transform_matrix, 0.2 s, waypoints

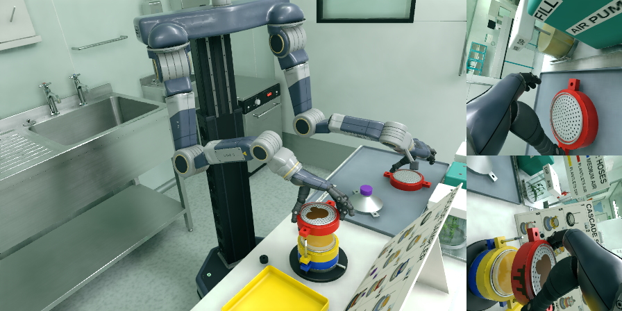R 558 -17 935, 44 -14 -88, 46 89 9, 96, tips 18 -25 117, 22 94 125, 4 93 125, -12 117 116, -29 114 95. L 424 482 852, -40 22 -89, -32 -94 -9, 96, tips 15 23 117, 21 -116 118, 4 -116 119, -12 -117 116, -28 -112 97. Base. Camera 1157 -499 1536, -82 34 -46, 44 89 -11
right matrix: -0.771 0.457 0.444 0.558 0.443 0.885 -0.142 -0.017 -0.457 0.087 -0.885 0.935; gripper: 0.096; thumb: 0.018 -0.025 0.117; index: 0.022 0.094 0.125; middle: 0.004 0.093 0.125; ring: -0.012 0.117 0.116; little: -0.029 0.114 0.095
left matrix: 0.858 -0.322 -0.401 0.424 -0.250 -0.942 0.223 0.482 -0.450 -0.091 -0.889 0.852; gripper: 0.096; thumb: 0.015 0.023 0.117; index: 0.021 -0.116 0.118; middle: 0.004 -0.116 0.119; ring: -0.012 -0.117 0.116; little: -0.028 -0.112 0.097
base: 0.000 0.000 0.000

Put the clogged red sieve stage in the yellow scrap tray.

right matrix: -0.764 0.472 0.440 0.565 0.456 0.877 -0.150 -0.030 -0.457 0.086 -0.885 0.936; gripper: 0.089; thumb: 0.015 -0.023 0.117; index: 0.022 0.073 0.124; middle: 0.004 0.075 0.123; little: -0.029 0.114 0.096
left matrix: 0.858 -0.322 -0.401 0.424 -0.250 -0.942 0.222 0.482 -0.449 -0.090 -0.889 0.851; thumb: 0.014 0.023 0.117; ring: -0.012 -0.117 0.115; little: -0.028 -0.114 0.095
